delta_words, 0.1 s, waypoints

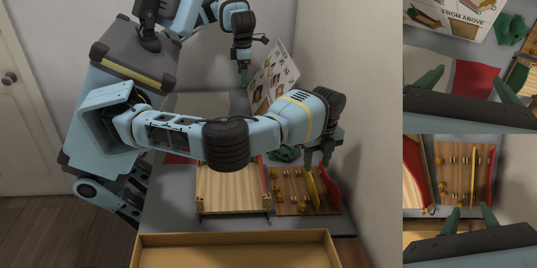R 291 614 678, 2 100 0, 97 -2 23, 46. L 121 516 1091, -1 100 1, -1 1 -100, 110. Base. Camera 1527, -4 58 81, 100 7 0

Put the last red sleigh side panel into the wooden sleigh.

R right 23 down 17 near 13 cw 12 tipright 2 L left 1 near 1 tipnear 1 B500500500
